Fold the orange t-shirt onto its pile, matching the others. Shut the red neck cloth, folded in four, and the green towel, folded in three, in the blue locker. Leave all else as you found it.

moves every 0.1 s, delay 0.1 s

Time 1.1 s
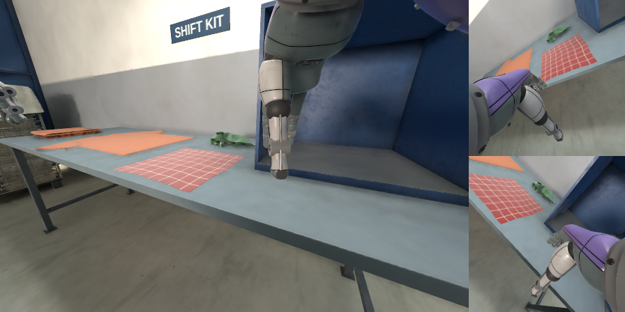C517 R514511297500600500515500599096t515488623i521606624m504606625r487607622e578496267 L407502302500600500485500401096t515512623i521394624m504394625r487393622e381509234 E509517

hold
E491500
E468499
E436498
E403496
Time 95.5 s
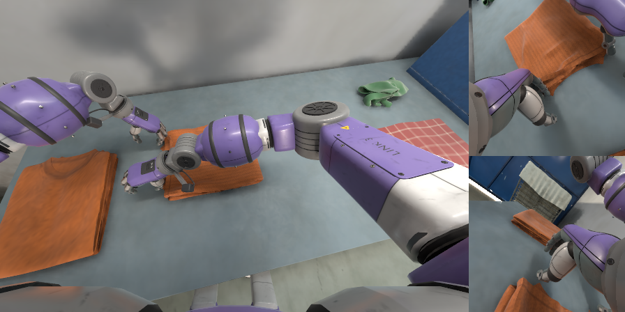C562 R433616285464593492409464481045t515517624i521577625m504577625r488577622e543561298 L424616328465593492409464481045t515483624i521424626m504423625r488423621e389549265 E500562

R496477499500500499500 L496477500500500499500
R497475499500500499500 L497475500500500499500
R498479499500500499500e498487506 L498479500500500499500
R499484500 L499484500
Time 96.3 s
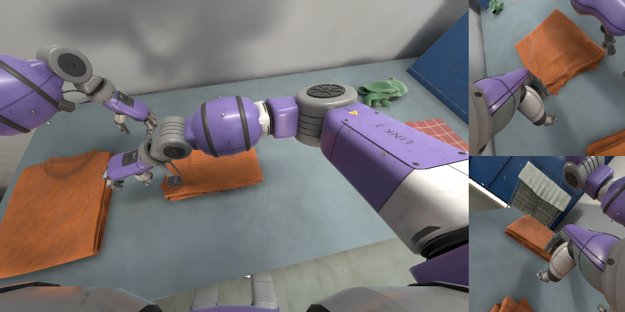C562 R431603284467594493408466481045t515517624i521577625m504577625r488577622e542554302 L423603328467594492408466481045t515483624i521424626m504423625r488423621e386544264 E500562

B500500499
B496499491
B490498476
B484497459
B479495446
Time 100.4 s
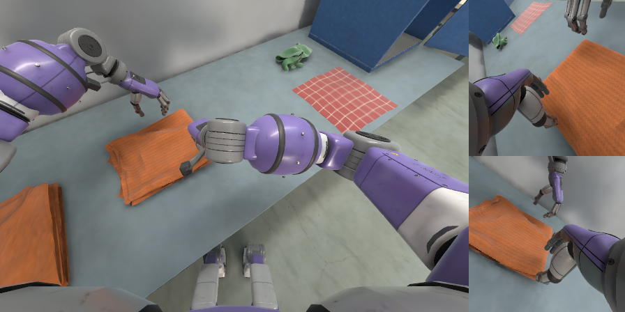C562 R478601313493599508450490586055t515512624i521582625m504582625r488582622e569571289 L430602350480598492409478464054t515488624i521419626m504418625r487418621e397549277 E500562

R505500506498517498500 L507500508
R505501506498517499500 L507500508501498499500
R504501506498518500500 L508501508501497499500
R504502505498518501500 L508501508
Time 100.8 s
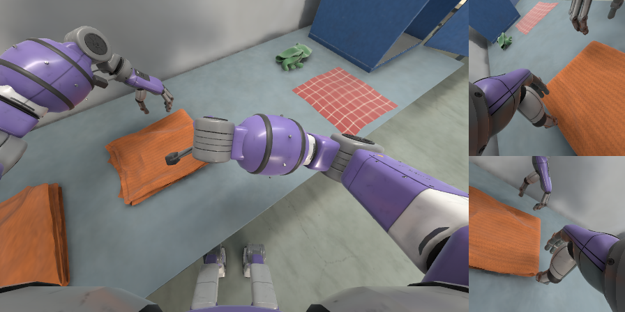C562 R481601315497600506475493596055t515512624i521582625m504582625r488582622e563573289 L433602353482598492411480460054t515488624i521419626m504418625r487418621e399550279 E500562

R504502505497517501500 L508502508500498499500
R504502505497517501500e487503500 L509503507501498499500
R504503506498517500500e487502500 L509503507501498499500
R503503506498517500500e486503498 L509503507501498499500
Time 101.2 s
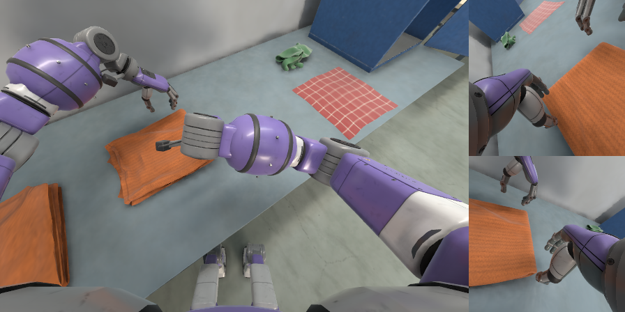C562 R482602317497600503501497600055t515512624i521582625m504582625r488582622e557576288 L437603356484598492412482457054t515488624i521419626m504418625r487418621e402550282 E500562

R503504505498518500500e485504497 L509503508501498498500
R502505504498517500500e486501499 L510504507501498499500
R501505504497517501500e492486512 L510504507501497499500
R502504505497517501500e497470525 L511503507
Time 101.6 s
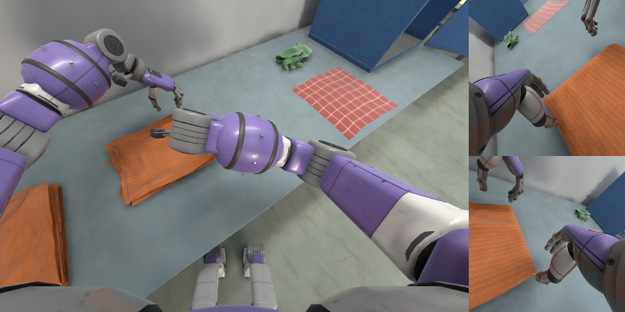C562 R483604319497600500527501596055t515512624i521582625m504582625r488582622e551577287 L441605360486599493413484454054t515488624i521419626m504418625r487418621e405552284 E500562

R503505505498517500500e496467526 L511505506500498499500
R502505505498518500500e493472519 L511505506501498498500
R501505504497518501500e491478513 L510505506501498498500
R501505504497518501500e490482510 L512504506501498499500
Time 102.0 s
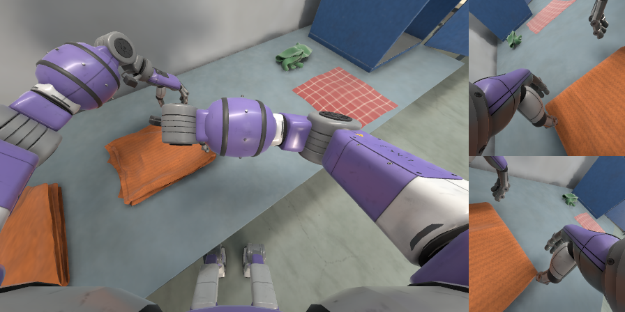C562 R484606321495600498551504586055t515512624i521582625m504582625r488582622e549565296 L446607363488599493414487451054t515488624i521419626m504418625r487418621e408553286 E500562

R500506504497517501500e489487507 L513506506501497499500
R500506504498517501500e489490504 L512505506
R499506503498517501500e488492503 L512506505500498499500
R498506503497516501500e488494502 L512505505501498499500
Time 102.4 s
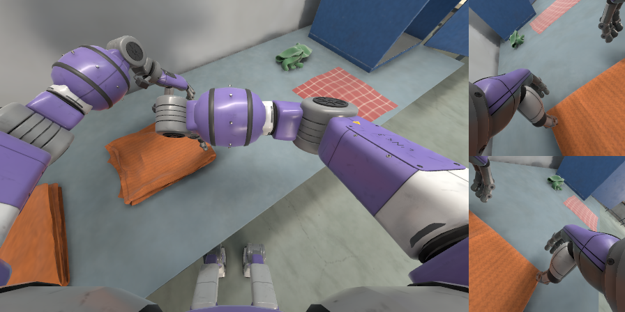C562 R484609323493600496572508569055t515512624i521582625m504582625r488582622e544559300 L451609365490599494415488448054t515488624i521419626m504418625r487418621e412554288 E500562

R498506502497513500500e490497501 L511505504501498499500
R499503502499510500500e492498500 L508503502
L504502501
hold
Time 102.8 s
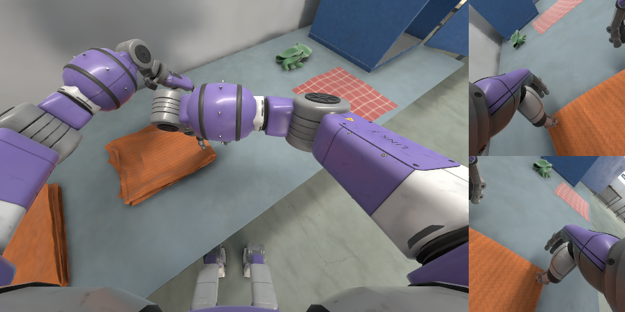C562 R484611324492600495583510555055t515512624i521582625m504582625r488582622e540557300 L455611367491599494417489446054t515488624i521419626m504418625r487418621e414556289 E500562

hold
R500501500500500500500
hold
R499504500 L500504500
R499508500e499498501 L499508499
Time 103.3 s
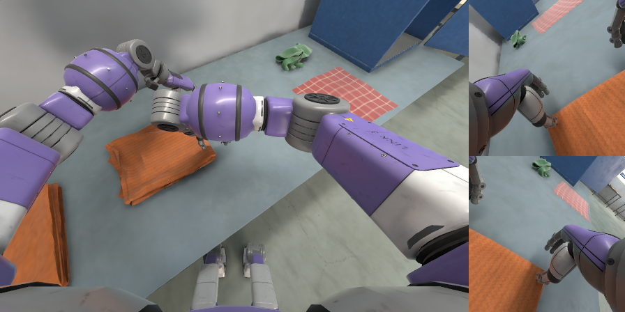C562 R484611324492600495583510555055t515512624i521582625m504582625r488582622e540557300 L455611367491599494417490446054t515488624i521419626m504418625r487418621e415556289 E500562

R499512499e498499500 L498512499
R498515499 L498515499
R498517499499501501500 L498517498
R498517499 L498517498
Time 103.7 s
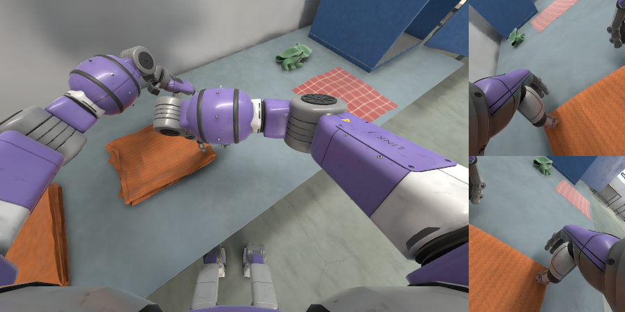C562 R483616324492600495583510555055t515512624i521582625m504582625r488582622e539558299 L455616366491599494417490446054t515488624i521419626m504418625r487418621e416558289 E500562

R498513499500500500500 L498513499
R499510499 L498510500
L499505500
R500502500
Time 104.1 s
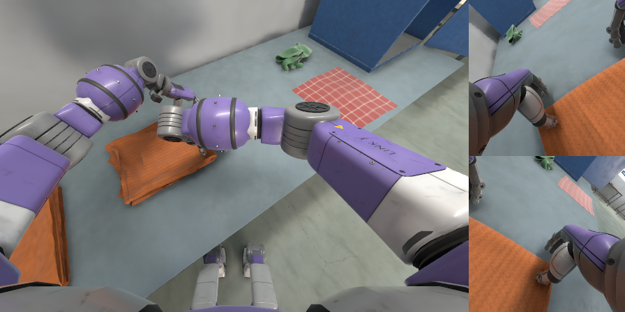C562 R482622323491599494583511554055t515512624i521582625m504582625r488582622e538560298 L454622366491599494417490446054t515488624i521419626m504418625r487418621e417560288 E500562

hold
hold
hold
R500501499 L500502500
R500502499 L500503500
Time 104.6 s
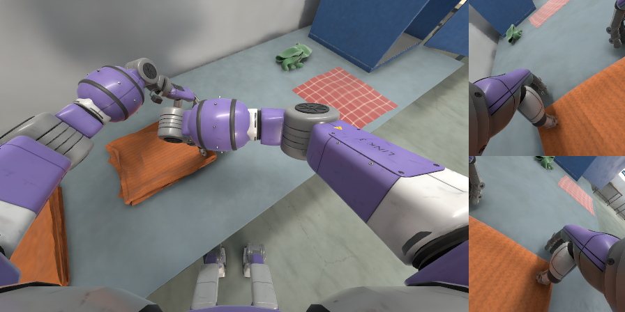C562 R482622323491599494583511554055t515512624i521582625m504582625r488582622e537561298 L454622366491599494417490446054t515488624i521419626m504418625r487418621e417560288 E500562

R500503500 L500503499
L500503499
R499502500 L500504500
R499503500 L500504500
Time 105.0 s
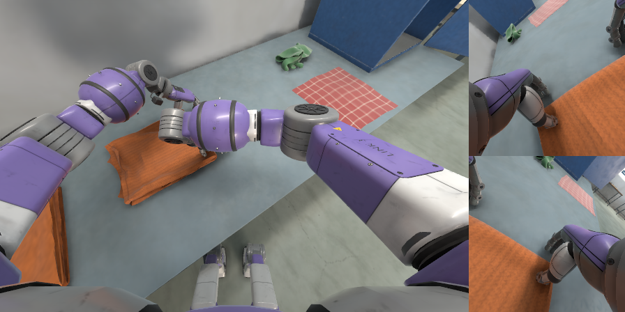C562 R482623323491599494583511554055t515512624i521582625m504582625r488582622e537561297 L454624366491599494417489446054t515488624i521419626m504418625r487418621e417561288 E500562

R500503500 L500503500
R500503500 L499503500
R500503500t500499500 L499504500
L499505500
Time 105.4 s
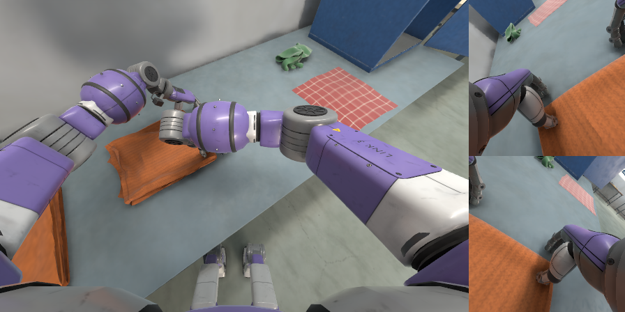C562 R482624323491599494583511554055t515512624i521582625m504582625r488582622e537562297 L454624366491599495417490446055t515488624i521419626m504418625r487418621e418561288 E500562

R500502500 Li500499500
hold
R500503500
L499504499i500498500
Rt500499501i500500501 Lm500499500
Li500498500
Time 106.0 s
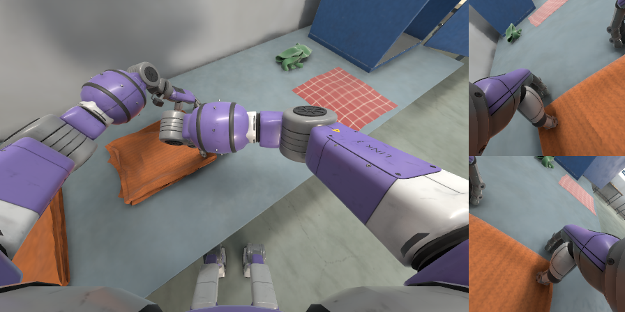C562 R482625323491599494583511554055t515512624i521582625m504582625r488582622e537562297 L454625366492600495417490446055t515489624i521419625m504418625r487418621e418561288 E500562

hold
Li500498500
R499503500t500501500i500497500m500497500r500497500 Lt500497500i500502500m500502500r500503500
R498503499t500503499i500495499m500495500r500495500 L497503499t500495500i500505500m500505500r500505500
R497502498t500503499r500495500 L496503498r500505500
R496501498t500504500i500495500m500495500r500495500 L495503497t500495500i500505500m500505500r500505500
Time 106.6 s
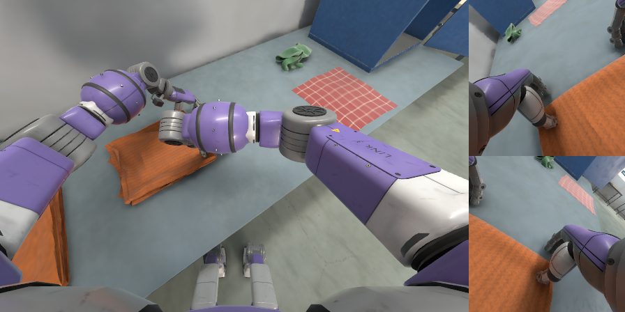C562 R482624323491599494583510554052t515513625i521580626m504580625r488580622e537562297 L454625366491599495417490446053t515488624i521420625m504420625r487420621e417561288 E500562

R496501498t500504500i500496500m500495500r500495500 L495503497t500496500i500505500m500505500r500505500
R496501497t500504500i500496500m500495500r500495500 L495502497t500496500i500505500m500505500r500505500
R495501497t500504500i500495500m500495500r500495500 L495502497t500496500i500505500m500505500r500505500
R495501497t500503500i500496500m500495500r500495500 L494502497t500497500i500504500m500505500r500505500
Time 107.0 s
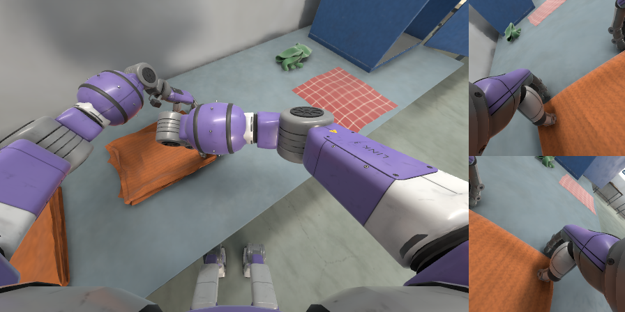C562 R480624322491599494583511554039t515519624i521574625m504573625r488573622e535562297 L452625365491599495417490446040t515481624i521426625m504426625r488426622e416561287 E500562

R496501498t500503500i500496500m500495500r500495500 L495502497t500497500i500504500m500505500r500505500
Rt500502500i500496500m500495500r500495500 L497502498t500498500i500504500m500505500r500505500
R499501499t500502500i500496500m500495500r500495500 Lt500498500i500504500m500505500r500505500
Rt500502501i500496500m500495500r500495500 Lt500498501i500504500m500505500r500505500
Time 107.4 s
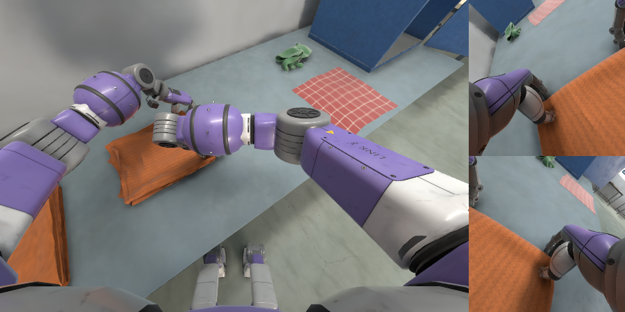C562 R479624321491599494583511554029t515524624i521569625m504568625r488567622e534562296 L450624364491599495417489446029t515476624i521431625m504432625r488433622e414561286 E500562

R500503500t500503501i500496500m500495500r500495500 L499503499t500497501i500505500m500505500r500505500
R500503500t500503500i500496500m500495500r500495500 L499504499t500497500i500505500m500505500r500505500
Rt500505500i500496500m500495500r500495500 Lt500495500i500505500m500505500r500505500
Rt500506500i500496500m500495500r500495500 Lt501494500i500505500m500505500r500505500
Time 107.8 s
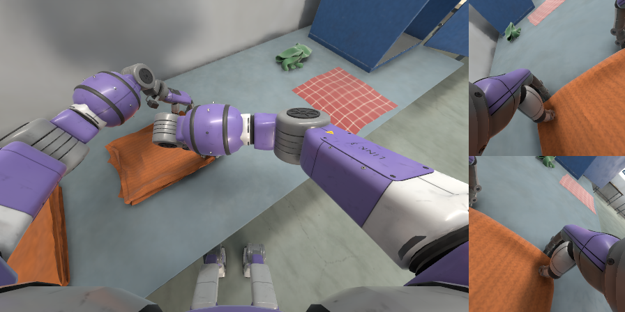C562 R478624321491599494583511554022t515526625i521564625m504562625r488561622e534562296 L450624364491599495417489446022t514474625i521436625m504438625r488439622e414561286 E500562

Ri500496500m500494500r500494500 Li500506500m500505500r500505500
Rt500502500i500495500m500494500r500494500 Lt500499500i500506500m500506500r500505500
Ri500495500m500494499r500494500 Li500506499m500506499r500505500
Ri500495500m500493499r500494499 L500504500i500507499m500506499r500505500
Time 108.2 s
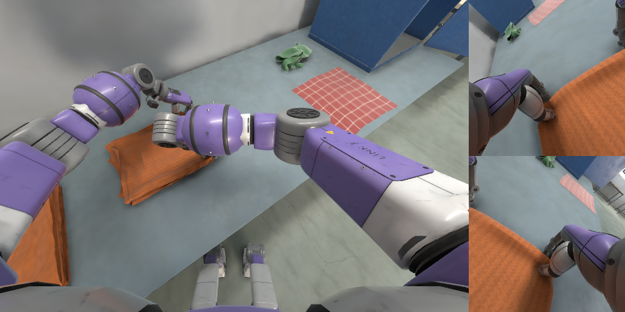C562 R478624321491599494583511554016t515527625i521560625m504557626r487555622e534562296 L450624364491599495417489446016t515473625i521441626m504443626r487445622e414561286 E500562

Ri500494500m500493499r500494499 Li500506500m500506500r500505500
Rt500503499i500494500m501494499 Li500505500m500505500r500506500
Ri500493499m501494499r500497500 Li500506499m500506499
Ri500492498 Lt500493499i500503499m500502499
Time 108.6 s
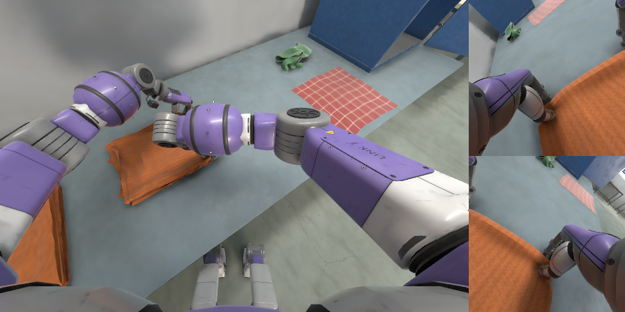C562 R478624321491599494583511554013t515525625i521555626m503552626r487548621e534562296 L450624364491599495417489446012t515475625i521447626m504449626r487451622e414561286 E500562

Rt501513498m500496498 Lt502477494i499511496m501505497
Rt503531490i499486493m501492495 Lt504461485i498519491m501510495
Rt505545480i498478488m501488492 Lt506452476i497526486m501514492
Rt506547476i497475486m501486492
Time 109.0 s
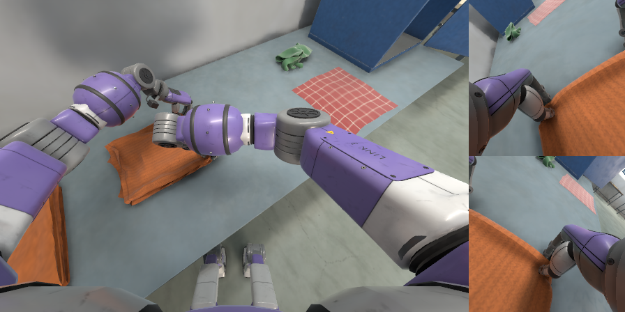C562 R478624321491599494583511554007t515528625i522550625m504549626r487547622e534562296 L450624364491599495417489446004t515470624i521450625m504451625r487453622e414561286 E500562

Ri496476487 Lt506457477i497526486m502514492
Lt506457477m501515492
Rt507545476i497474486m501484491 Lt506456477i496527485
Rm501483491 Li496528485
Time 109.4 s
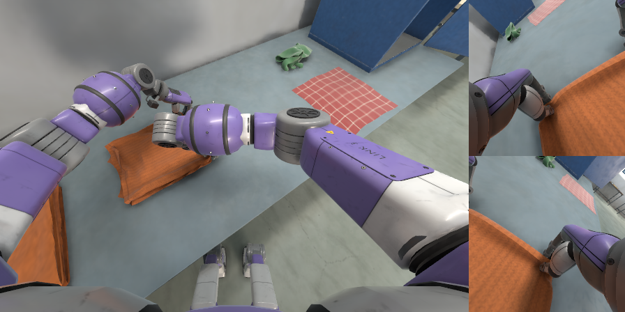C562 R478624321491599494583511554004t515531624i521550625m505550626r487547622e534562296 L450624364491599495417490446002t515468624i521450626m503451626r487452622e414561286 E500562

Lt506455476m502515491
Rt507546476i496473485 Li496528484
R500499499500500499500 L499500499500499499500
R500494499 L498494499500499498500
